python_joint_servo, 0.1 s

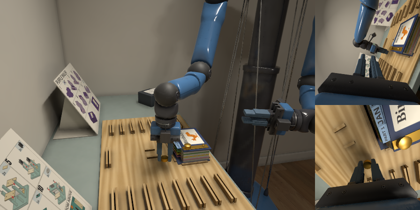R joints -1 22 73 0 -95 -25, 573 -207 61, 1 0 -100, -44 90 0, 24. L joints 1 -14 102 93 -67 4, 439 18 210, 41 -91 4, -10 -8 -99, 16. Torso joints 747. Base. Camera 1136 71 489, -82 -45 -36, -49 87 1
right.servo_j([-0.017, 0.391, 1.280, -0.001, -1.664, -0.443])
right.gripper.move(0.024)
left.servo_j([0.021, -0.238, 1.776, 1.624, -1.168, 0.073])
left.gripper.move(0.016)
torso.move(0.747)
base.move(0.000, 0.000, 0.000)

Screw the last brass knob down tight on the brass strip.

right.servo_j([-0.023, 0.381, 1.370, 0.001, -1.744, -0.813])
right.gripper.move(0.000)
